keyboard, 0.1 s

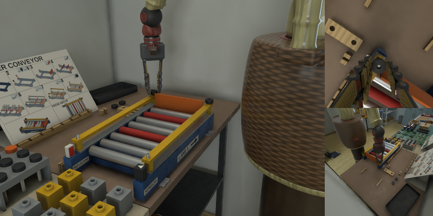R -44 358 1137, 0 100 0, 99 0 14, 29. Base. Camera 487, -1 36 93, 100 2 0

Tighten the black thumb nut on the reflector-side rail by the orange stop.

> z10
